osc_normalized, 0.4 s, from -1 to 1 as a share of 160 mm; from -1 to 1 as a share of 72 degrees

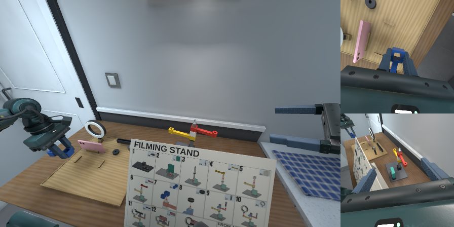R 417 -206 351, 47 80 -37, 88 -42 21, 110. L 324 497 155, 4 -17 -98, -98 -20 -1, 27. Base. Camera 116 20 531, 83 19 -53, 22 -97 0

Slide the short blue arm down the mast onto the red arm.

[0.000, 0.000, 0.000, 0.000, 0.000, 0.000, -1.00, 0.243, -0.476, 0.298, 0.104, -0.081, 0.164, 1.00, 0.000, 0.000, 0.000]
